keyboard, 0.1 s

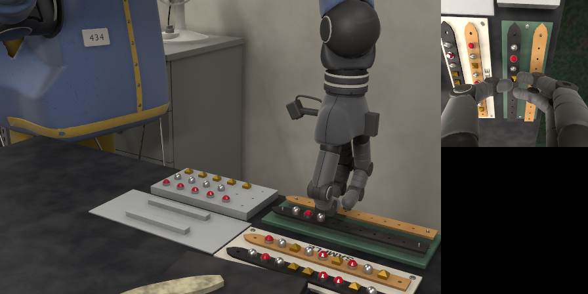R 173 350 742, 0 100 1, 58 0 82, 2, tips 0 -14 159, 15 13 161, -15 8 159. Base. Camera 396, 0 32 95, 100 0 0

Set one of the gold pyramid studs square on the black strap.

> d1 f2 s2 x2
